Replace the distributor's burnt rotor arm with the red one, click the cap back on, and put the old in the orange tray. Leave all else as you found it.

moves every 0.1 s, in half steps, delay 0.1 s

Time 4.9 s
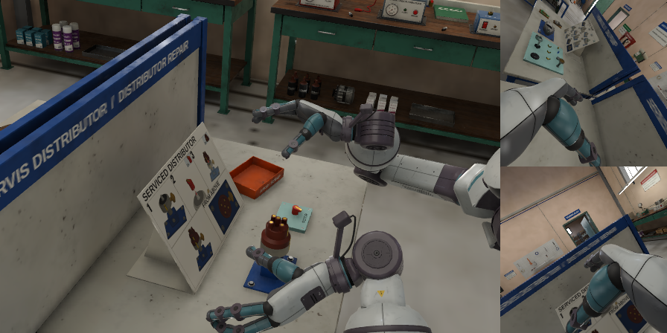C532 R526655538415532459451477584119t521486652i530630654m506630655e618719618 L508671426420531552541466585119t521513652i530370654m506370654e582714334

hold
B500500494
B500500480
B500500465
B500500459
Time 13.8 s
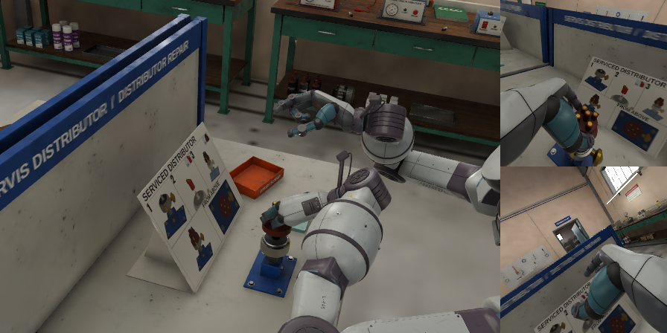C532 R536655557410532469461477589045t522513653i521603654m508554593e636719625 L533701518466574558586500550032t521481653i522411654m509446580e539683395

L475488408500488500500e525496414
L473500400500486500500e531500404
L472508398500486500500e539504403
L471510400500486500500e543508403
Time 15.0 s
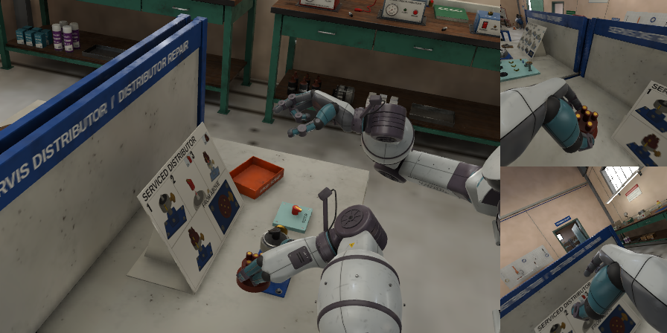C532 R536655556410532469461477589045t522513653i521603654m508554593e636719625 L519700468454574549573500568033t521481653i522411654m509444579e560683349

hold
R500500498t500502500i500498500
R502508492500500496500t500506500i500494500
R506518484500502492500t500509500i500491500
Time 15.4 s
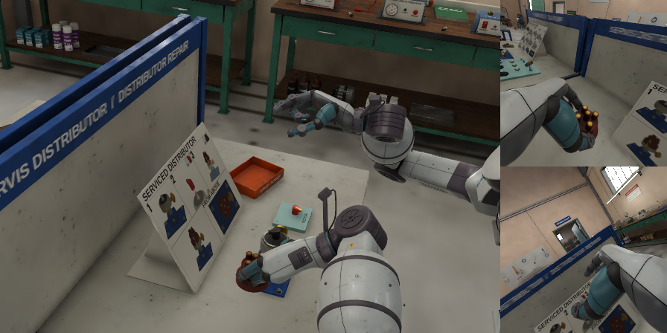C532 R536655556410532469461477589045t522513653i521603654m508554593e636719625 L519700468454574549573500568033t522481653i524411655m509444579e560683349

R508532468500504486500t500511500i501490500
R513548452502506478500t500510500i501490501
R515560440502508472500t500506499i501492499m500500499e429492463
R517566436502508470500t500498500i499500500m500500499e425488457
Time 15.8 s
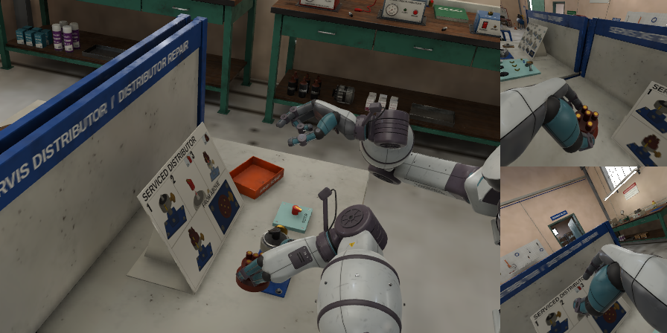C532 R538662550413541472461481590027t522525654i522591655m509554593e629719622 L519700468454574549573500568033t522481653i524411655m509444579e560683349

R515554446502506474500t500499500i500499500m500500501e440478469
R511536460500504480500t500503500i500497500m500500501e472430506
R508530470500504484500t501517497i502484497m500500497e497384534 Lt505464491
R508530474500504484500t500502500i500499500m500500499e503372534
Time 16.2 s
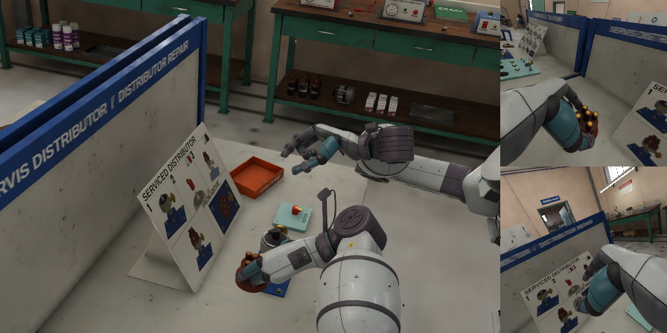C532 R541675538421556476463487592024t522526653i522588655m509554593e617712617 L519701468454574549573500568033t522481653i524411655m509444579e560683349

R508534472500504482500m500500501e498380522
R506542468500506480500e488380506
R506550466500506478500e482386494
R504558468500506474500i500501500e476404484
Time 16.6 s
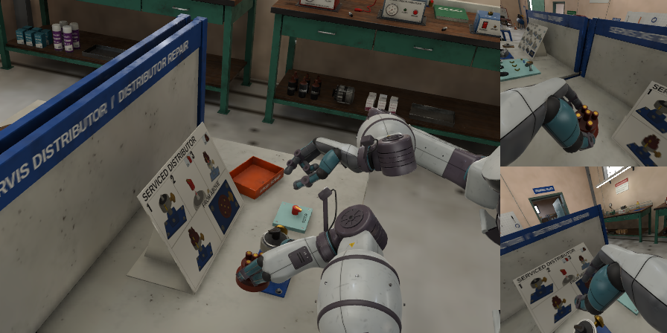C532 R543683532426564480466490594020t522529653i523586655m509554593e616686622 L519700468454574549573500568033t523480653i524410655m509444579e560683349

R502572470498508470500e468430474
R498578476498510470500e466448470
R494572484500510474500e472452474
R494558490500508478500e480458480
